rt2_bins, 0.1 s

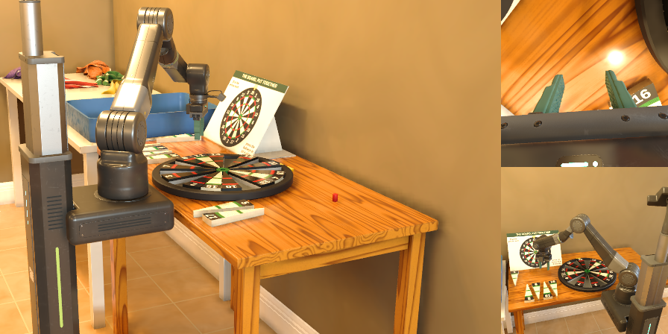R 504 463 76, 0 -1 -100, -58 -81 0, 54. Base. Camera -553 -1919 700, 45 85 -28, 88 -47 2

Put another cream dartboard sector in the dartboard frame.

0 132 140 128 129 127 143 130 128 128 128
